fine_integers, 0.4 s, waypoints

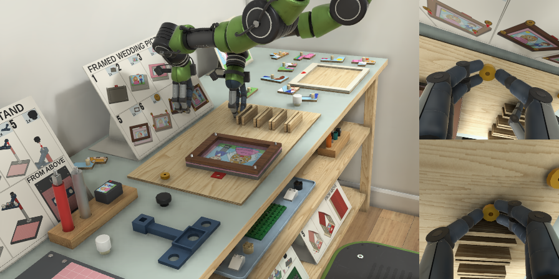R 551 -78 29, 0 0 -100, 17 -99 0, 16, tips 0 -17 145, 12 16 146, -12 17 146. L 654 58 86, -1 1 -100, 19 -98 -1, 16, tips 0 17 144, 12 -16 147, -12 -16 146. Base. Camera -168 1282 684, 47 -77 -44, -87 -49 -8
55139,-7761,2916,-31300,-2697,1,1579,0,-1663,14452,1151,1554,14611,-1152,1697,14610,65373,5789,8625,-31176,-2939,113,1568,0,1673,14444,1151,-1640,14654,-1152,-1571,14611,0,0,0

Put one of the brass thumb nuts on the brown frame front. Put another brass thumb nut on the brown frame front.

56356,-3745,7115,-31127,-2398,-120,120,0,-851,14152,1151,810,14332,-1152,842,14332,65337,15371,13741,-31520,-4161,-131,110,0,933,14239,1151,-990,14454,-1152,-1019,14499,-5,10,1
